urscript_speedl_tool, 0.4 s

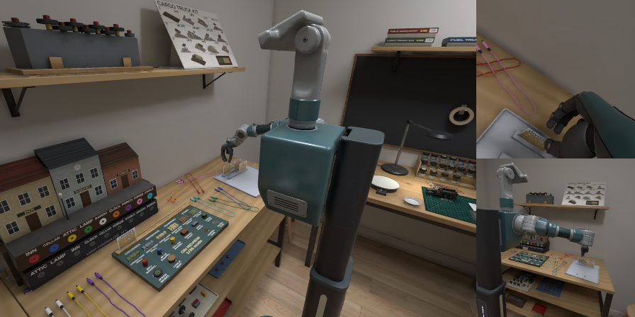R -51 577 1281, 0 100 1, -77 0 64, 13, tips 15 33 125, 24 61 126, 6 61 126, -10 40 66, -21 39 59. Base. Camera 680, 1 40 91, 100 -2 0

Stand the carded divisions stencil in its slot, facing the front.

speedl(in_tool([-0.001, 0.000, 0.013, 0.00, 0.00, 0.00]), a=5)
rq_move(220)
set_thumb([0.000, 0.000, 0.000])
set_index([0.000, 0.000, 0.000])
set_middle([0.000, 0.000, 0.000])
set_ring([0.000, 0.000, 0.000])
set_little([0.000, 0.000, 0.000])
set_base([0.000, 0.000, 0.000])
